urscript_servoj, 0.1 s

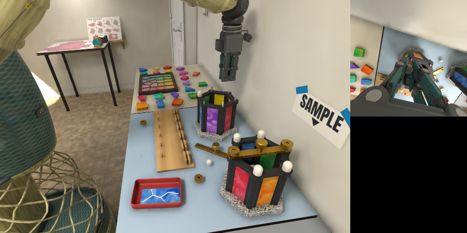R joints 128 4 36 64 -31 -74 30, 908 -13 210, -1 0 -100, 2 -100 0, 13. Torso joints 501. Camera 650 -689 480, 7 84 -53, 99 -11 -5
servoj([2.2354, 0.0724, 0.6281, 1.1185, -0.5464, -1.2934, 0.5265])
rq_move(224)
set_torso([0.501])

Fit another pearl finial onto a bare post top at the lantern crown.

servoj([2.2177, 0.0717, 0.6210, 1.1068, -0.5535, -1.2820, 0.5191])
rq_move(239)
